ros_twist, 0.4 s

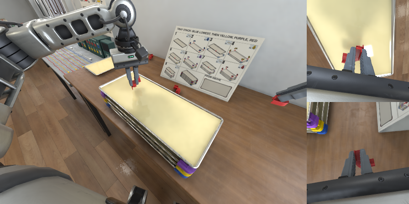R 497 -309 1041, 11 56 -82, 98 -18 0, 12. L 429 200 1038, 0 0 -100, -62 78 0, 12. Base. Camera 118 24 1281, 67 21 -71, 29 -96 0

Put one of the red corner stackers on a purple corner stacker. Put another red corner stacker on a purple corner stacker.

right_twist: {linear: {x: -0.146, y: 0.208, z: 0.001}, angular: {x: 0.00, y: 0.00, z: 1.40}}
right_gripper: {position: 0.000}
left_twist: {linear: {x: -0.061, y: 0.249, z: 0.000}, angular: {x: 0.01, y: 0.00, z: 0.82}}
left_gripper: {position: 0.000}
cmd_vel: {linear: {x: 0.000, y: 0.000}, angular: {z: 0.000}}
